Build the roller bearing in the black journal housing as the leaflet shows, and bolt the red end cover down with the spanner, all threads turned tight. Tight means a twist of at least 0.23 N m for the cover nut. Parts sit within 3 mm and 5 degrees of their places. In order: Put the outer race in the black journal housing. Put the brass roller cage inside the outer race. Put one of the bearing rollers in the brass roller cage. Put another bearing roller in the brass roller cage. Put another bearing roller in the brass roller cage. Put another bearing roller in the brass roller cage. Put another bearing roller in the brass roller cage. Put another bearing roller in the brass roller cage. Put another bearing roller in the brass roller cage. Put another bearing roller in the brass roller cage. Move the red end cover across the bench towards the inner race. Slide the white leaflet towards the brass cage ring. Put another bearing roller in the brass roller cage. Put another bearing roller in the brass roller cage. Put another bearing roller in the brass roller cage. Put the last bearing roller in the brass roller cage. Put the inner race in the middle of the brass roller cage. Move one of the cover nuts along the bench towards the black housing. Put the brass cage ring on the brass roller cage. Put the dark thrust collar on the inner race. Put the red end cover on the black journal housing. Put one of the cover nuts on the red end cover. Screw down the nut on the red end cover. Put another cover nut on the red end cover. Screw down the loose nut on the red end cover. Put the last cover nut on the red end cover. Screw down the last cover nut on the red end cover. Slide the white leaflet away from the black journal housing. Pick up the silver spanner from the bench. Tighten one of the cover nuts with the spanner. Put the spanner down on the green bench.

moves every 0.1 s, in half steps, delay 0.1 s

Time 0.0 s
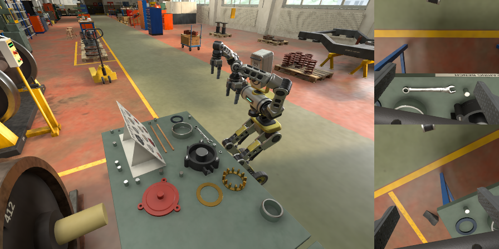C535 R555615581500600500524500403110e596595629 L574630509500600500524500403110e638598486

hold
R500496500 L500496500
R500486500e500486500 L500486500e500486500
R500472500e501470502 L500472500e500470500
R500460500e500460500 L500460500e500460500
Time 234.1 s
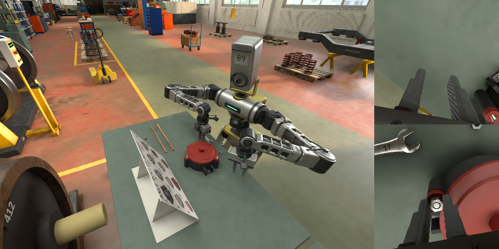C535 R523673458500600500527500404019e475615511 L561665387500600500413500550032e630625371

R500500500500618500500
R500500500500618500500
R500500500500618500500
R500500500500618500500e506480499
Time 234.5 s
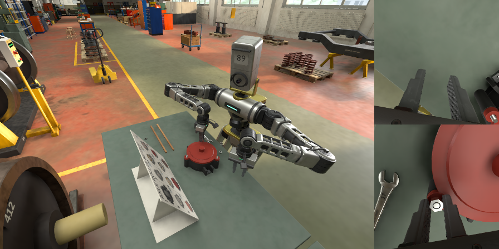C535 R523673458500600500441500419019e475613512 L561665387500600500413500550032e630625371

R500500500500618500500
R500500500500618500500
R500500500501618502500
R500500500501618502500
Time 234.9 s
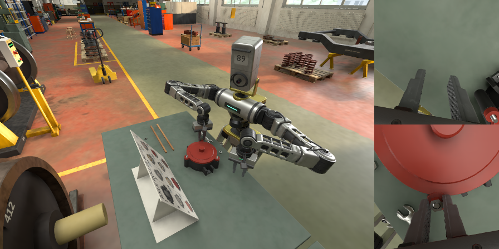C535 R523673458500600500400500496019e476609512 L561665387500600500413500550032e630626371

R500500500500618500500e505478502
R500500500498618501500
R500500500498618501500
R500500500500618500500
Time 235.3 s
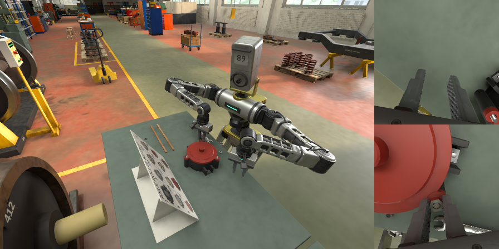C535 R523673458500600500435500576019e477605512 L561665387500600500413500550032e630626371

R500500500500618500500
R500500500500618500500e509476500
R500500500500612500500
R500500500500592500500
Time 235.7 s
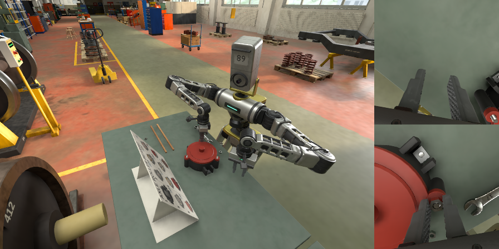C535 R523673458500600500517500599019e479601512 L561665387500600500413500550032e630626371

R500500500500530500500
R500500500500464500510
R500500500500416500508
R500500500500392500500
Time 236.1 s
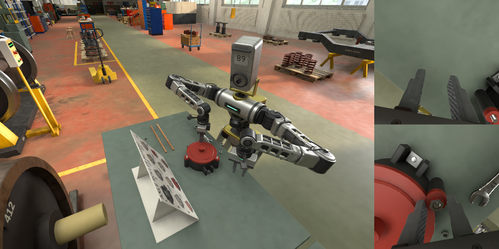C535 R523673458500600500502500600027e478602512 L561665387500600500413500550032e630626371

R500500500500384500500
R500500500500382500500e496514500
R500500500500382500500
R500500500500382500500
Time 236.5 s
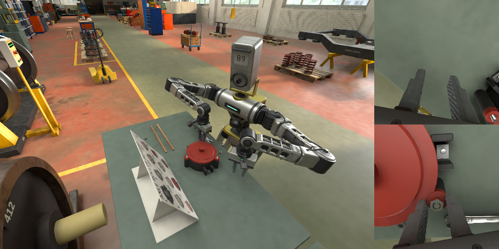C535 R523673458500600500424500564027e477606512 L561665387500600500413500550032e630626371

R500500500500382500500
R500500500500382500500
R500500500500382500500e497510499
R498500501500382500500
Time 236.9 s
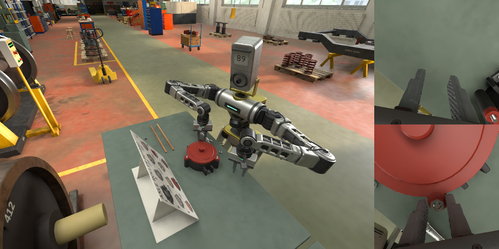C535 R523673458500600500402500480027e476610512 L561665387500600500413500550032e630626371

R500500500500382500500
R500500500500382500500
R500500500500382500500
R500500500500382500500e499510498
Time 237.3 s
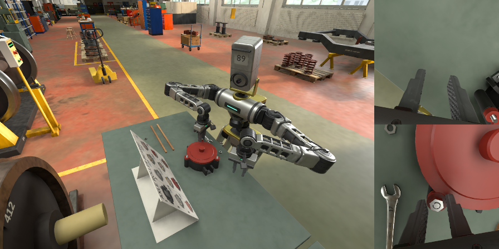C535 R523673458500600500455500411027e475614512 L561665387500600500413500550032e630625371

R500500500500382500500
R500500500501382502500
R500500500501382502500
R500500500500386500500
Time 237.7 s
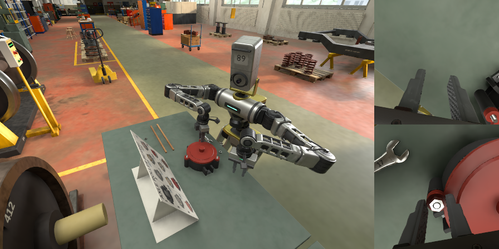C535 R523673458499600500542500409027e475616511 L561665387500600500413500550032e630625371

R500500500502404499500e498506501
R500500500502432499500
R500500500500488500500
R500500500500544500487
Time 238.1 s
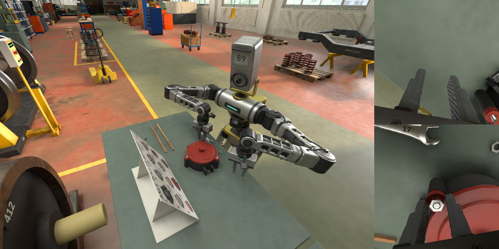C535 R523673458500600500578500437027e474618511 L561665387500600500413500550032e630626371

R500500500500584500500
R500500500500608500500e503484501
R500500500500618500500
R500500500500618500494
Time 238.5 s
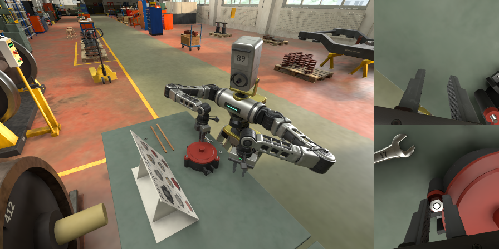C535 R523673458500600500514500401019e475615511 L561665387500600500413500550032e630626371

R500500500500618500500
R500500500500618500500
R500500500500618500500e504480500
R500500500501618502500
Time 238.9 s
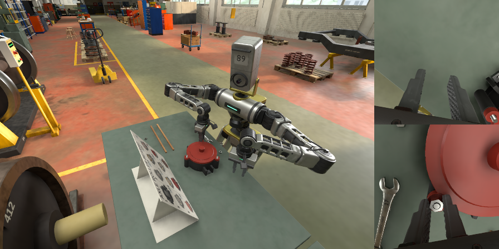C535 R523673457500600500431500428019e475612511 L561665387500600500413500550032e630625371

R500500500501618502500
R500500500498618501500
R500500500498618501500
R500500500500618500500e504482503
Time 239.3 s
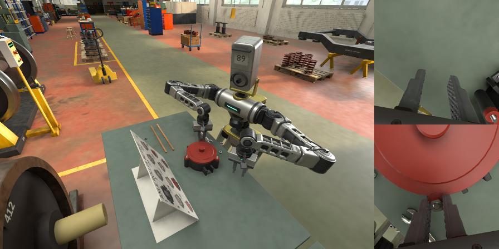C535 R523673457500600500400500509019e476609512 L561665387500600500413500550032e630625371

R500500500500618500500
R500500500500618500500
R500500500500618500500
R500500500500618500500e507478501
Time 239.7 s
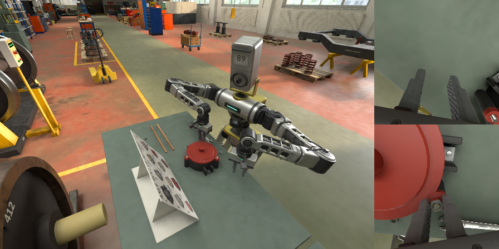C535 R523673457500600500445500584019e477606512 L561665387500600500413500550032e630626371

R500500500500618500500
R500500500500614500500
R500500500500596500500
R500500500500574500500
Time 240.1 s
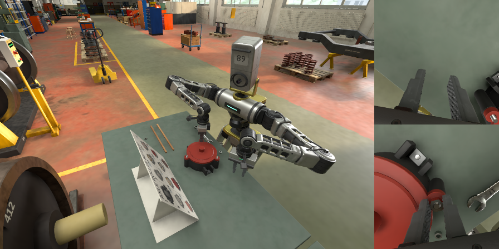C535 R523673458500600500525500597019e478602512 L561665387500600500413500550032e630626371

R500500500500540500500
R500500500500512500500
R500500500500502500500
hold
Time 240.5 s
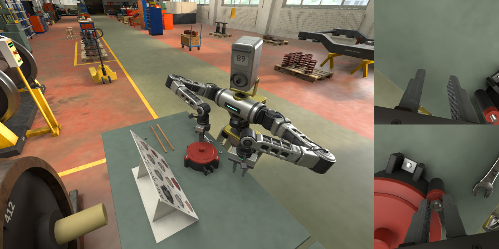C535 R523673458500600500542500591019e479601512 L561665387500600500413500550032e630626371

R500500500500496500510
R500500500500472500508
R500500500500444500500
R500500500500416500500e498510496
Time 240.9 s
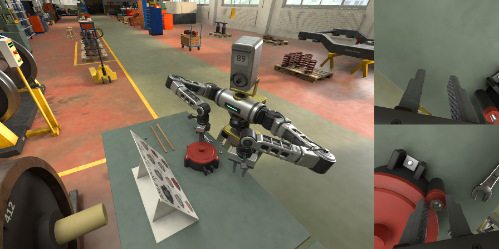C535 R523673458500600500521500598027e478602512 L561665387500600500413500550032e630626371

R500500500500394500500
R500500500500384500500
R500500500500382500500
R500502500500382500500
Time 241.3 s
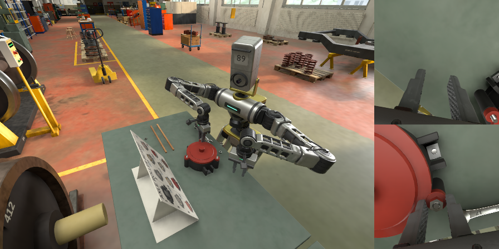C535 R523673458500600500441500581027e477606512 L561665387500600500413500550032e630626371

R500500500500382500500e497512499
R500500500500382500500
R500500500500382500500
R500500500500382500500
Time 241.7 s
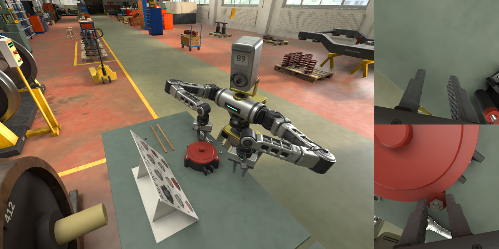C535 R523673458500600500400500504027e476610512 L561665387500600500413500550032e630626371

R500500500500386500500e497510499
R500500500500404500500
R500500500500436500500
R500500500500504500500
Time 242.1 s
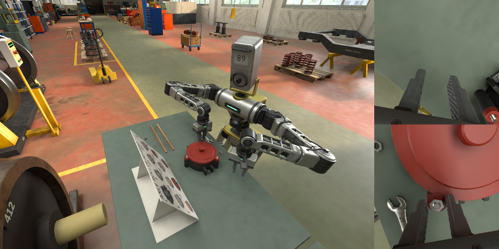C535 R523673458500600500421500438027e475612511 L561665387500600500413500550032e630625371

R500500500500568500487
R500500500500602500500
R500500500500616500500e504482500
R500500500500618500500
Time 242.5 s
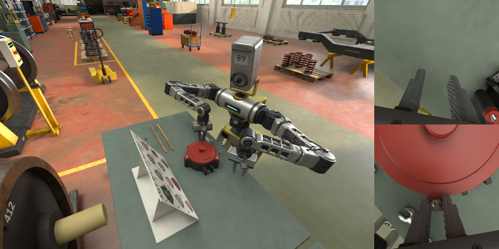C535 R523673458500600500400500501018e476609512 L561665387500600500413500550032e630625371

R500500500500616500500
R500500500500610500500
R500500500500598500500e505482502
R500500500500560500500
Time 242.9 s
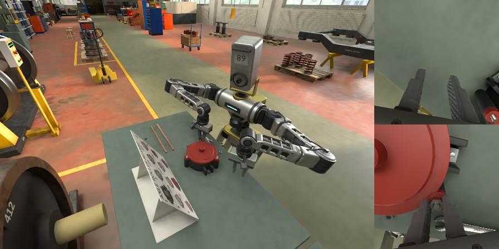C535 R523673458500600500433500574018e477606512 L561665387500600500413500550032e630626371

hold
hold
hold
R500500500498522501507
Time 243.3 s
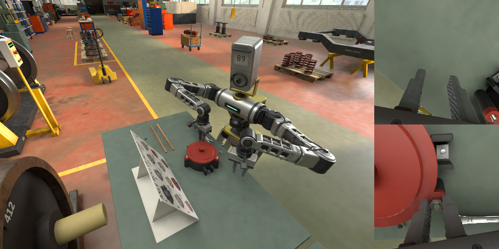C535 R523673458500600500440500580018e477606512 L561665387500600500413500550032e630626371

R500500500498548501500
R500500500500572500500
R500500500500590500500
R500500500500600500500
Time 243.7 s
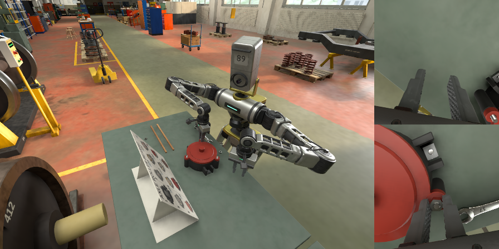C535 R523673458500600500487500599018e478604512 L561665387500600500413500550032e630626371

R500500500500598500500e505480502
R500500500499580498500
R500500500499558498507
R500500500500532500500
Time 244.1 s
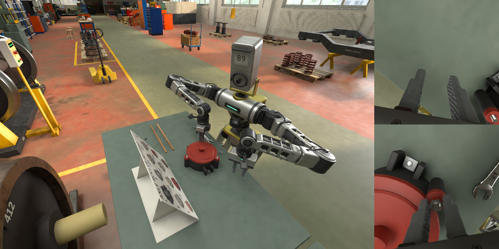C535 R523673457500600499545500589019e479601512 L561665387500600500413500550032e630626371

R500500500500512500500
hold
hold
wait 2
R500500500500500500510 L499500507500502500500
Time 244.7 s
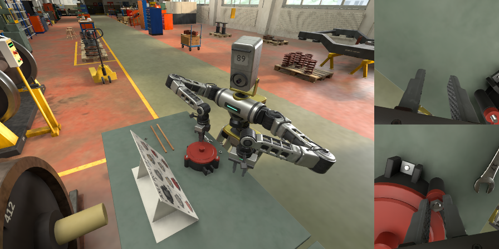C535 R523673458500600499550500586019e479600512 L561665387500600500413500550032e630626371

R500500500500500500507 L497500520
L492498549500504500500e476492497
R500498500 L487498581500508500500e461490493
R500488500 L484500605500510500500e434490493
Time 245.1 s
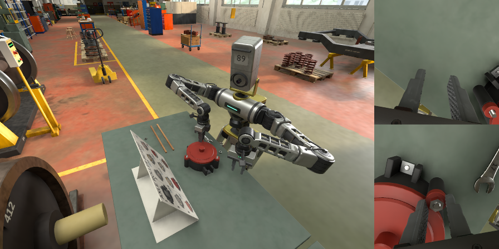C535 R523673457500600499550500586026e479600512 L560665394500600500414500552032e625624370

R500476500 L481500617500512500500e411490496
R498462501500498500500 L481500625500512500500e395482502
R492456502500496500500 L481500625500512500500
R474468507500486500500 L481498625500510500500
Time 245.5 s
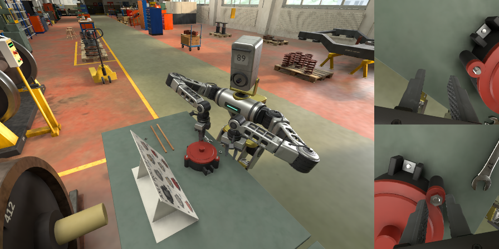C535 R523667458500600499549501587026e479597515 L556665420500600499419501559032e602621370

R450488512500472500506 L482500619503510501500
R420500519500454500500 L485508598502510499500
R396500524500438500500 L487520572502508499500
R382500529501432502500 L492540542
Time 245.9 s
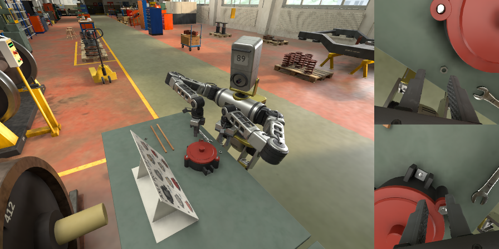C535 R509664461501600499524501597026e475603527 L552666444500600499424501565032e579618379

R379500531501430502500e492528567 L497554517
R378500529501428502500e496524558 L500552504
R376500530501428502500e498524544 L498540501
R376502530500428500500e499520534 L497524499
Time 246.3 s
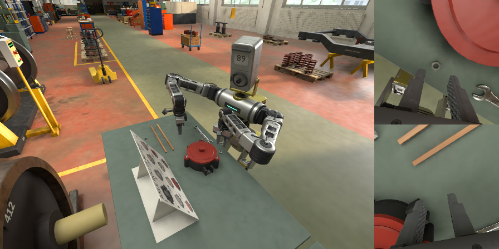C535 R482664467501600500471501596032e474609540 L552677448500600500425500566032e576625380

R378500529500428500500e499516521 L499510498
R378500529501428502500
R375500528499428503500
R377500527499428503500
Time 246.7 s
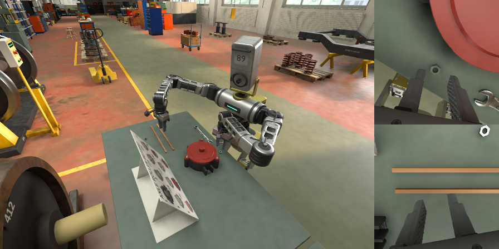C535 R455664474501600500426501567032e474613543 L551679447500600500425500566032e576625380

R385502525499432503500
R407510521501444502500
R433522514501460502500
R462542506499478503500
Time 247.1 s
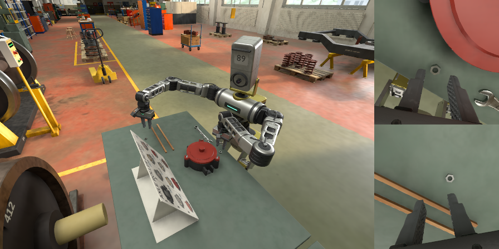C535 R432666480501600500404501528032e472616538 L551679447500600500425500566032e576625380

R485554501499490503500
R497552499
R501540497
R499522498
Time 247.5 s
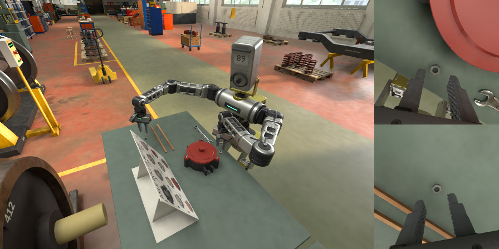C535 R429677480500600500402500520032e472620538 L551679447500600500425500566032e576625380

hold
hold
hold
hold
L504506503
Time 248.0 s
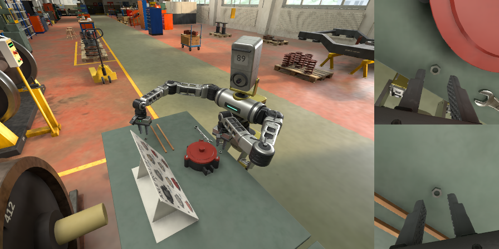C535 R429678480500600500402500521032e472620538 L551679447500600500425500566032e576625380

L505512506
L506528508500502500500
L508542507
L507546505
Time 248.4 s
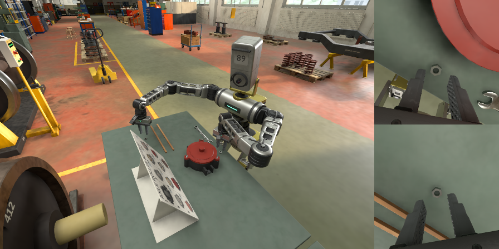C535 R429678480500600500402500521032e472620538 L553685449500600500425500566032e575629380

L504544503
L498532501
L498518501
L500508500
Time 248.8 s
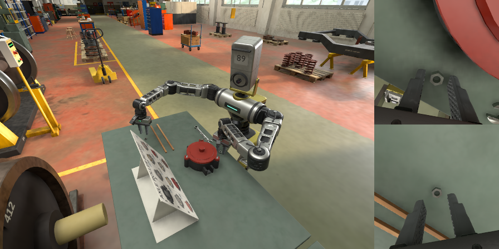C535 R429678480500600500402500521032e472620538 L553692449500600500425500566032e575634381

hold
hold
L500498500498502501481
hold
L500500500500500500500
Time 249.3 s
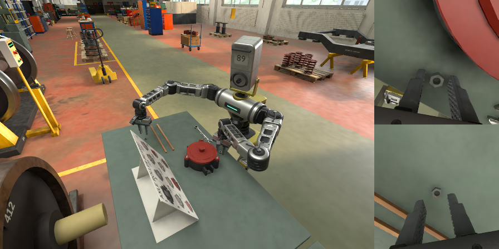C535 R429678480500600500402500521032e472620538 L553692449500600499426500567016e575634381

hold
L500498500
L500492500
L500478500
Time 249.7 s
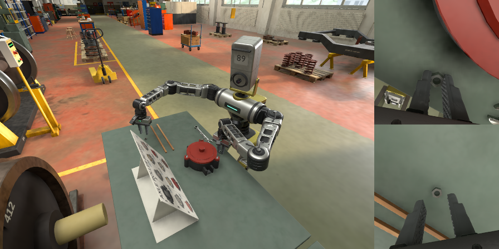C535 R429678480500600500402500521032e472620538 L553691449500600500426500567016e575633381

L500450500
L499420498
L497404495500496500500e504434500
L495402487500490500500
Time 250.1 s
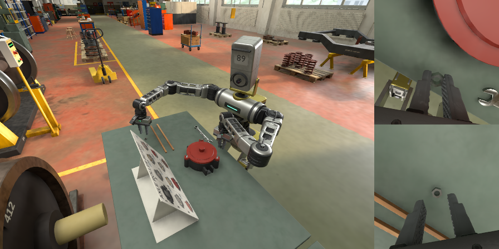C535 R429678480500600500402500521032e472620538 L553676449499600500425500566016e575623380

L484424461500476500500
L474452432502458499500
L463478406502442499500
L459492398500436500500
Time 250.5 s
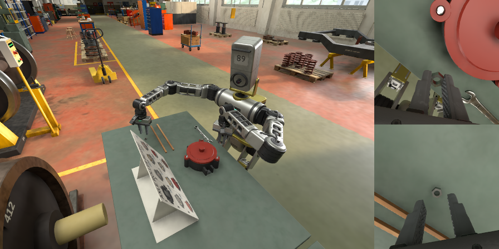C535 R429678480500600500402500521032e472621538 L548664435500600500409500541016e587618375

L466498412497446499500
L475498434497460499500
L486500464498478501500
L494500488
